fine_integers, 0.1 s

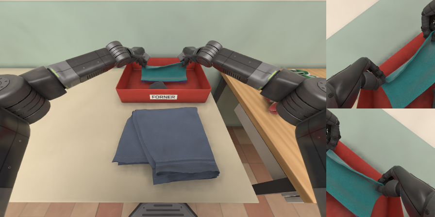R 802 -114 105, 45 14 -88, 87 18 47, 0, tips 17 42 125, 22 54 126, 4 50 126, -13 47 122, -28 49 109. L 803 106 104, 45 -15 -88, -86 19 -47, 0, tips 15 -40 125, 22 -51 126, 5 -52 126, -13 -47 122, -28 -49 110. Base. Head 0 34. Camera 206 0 401, 66 0 -75, 0 -100 0
80229,-11399,10484,17605,21980,5851,0,1668,4177,12537,2164,5437,12633,398,4968,12620,-1284,4717,12198,-2759,4869,10940,80342,10619,10353,-17536,22035,-5901,0,1545,-4031,12457,2153,-5141,12595,494,-5240,12622,-1272,-4708,12173,-2797,-4887,10964,0,0,0,-9,6010

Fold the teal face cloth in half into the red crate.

81684,-11411,8946,17607,21951,5862,0,1944,7859,10600,1919,3304,11631,488,3891,12034,-1284,4712,12199,-2752,4867,10941,81802,10622,8817,-17539,22000,-5905,0,1984,-7462,10657,1905,-3146,11604,482,-4154,12053,-1271,-4701,12171,-2790,-4884,10964,1,-4,-3,-21,6009
